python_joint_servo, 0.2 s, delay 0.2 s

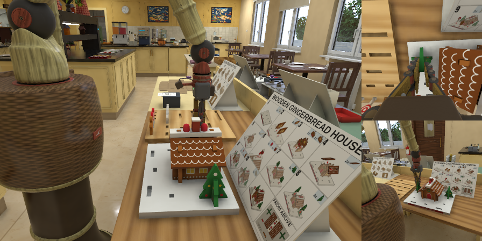R joints -11 26 39 89 1 26 -1, 563 105 108, 0 1 -100, 20 -98 -1, 11. Torso joints 350. Base. Camera 594 -718 445, -12 93 -35, 99 13 1
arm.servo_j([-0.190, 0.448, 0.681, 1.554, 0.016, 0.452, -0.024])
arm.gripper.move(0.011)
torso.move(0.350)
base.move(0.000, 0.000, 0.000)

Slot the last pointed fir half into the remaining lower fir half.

arm.servo_j([-0.190, 0.448, 0.682, 1.554, 0.016, 0.450, -0.025])
arm.gripper.move(0.027)
